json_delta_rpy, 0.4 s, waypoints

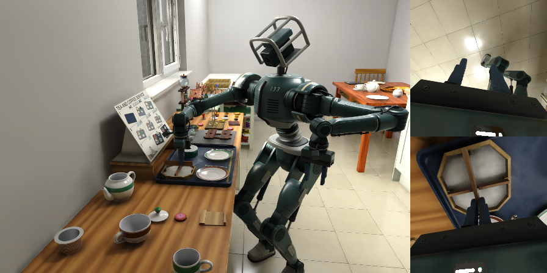R 524 -133 816, 0 0 -100, -64 -77 0, 5. L 239 421 871, 0 0 -100, 33 -94 0, 49. Base. Camera 1134 1095 1411, -49 -81 -33, -85 52 -2

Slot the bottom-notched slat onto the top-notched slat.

{"right": {"position": {"x": -0.1, "y": -0.4, "z": -29.1}, "grip": 0.00}, "left": {"position": {"x": 0.1, "y": 0.0, "z": 0.0}}, "base": {"forward": -0.1, "left": 0.0, "turn_left": 0.0}}
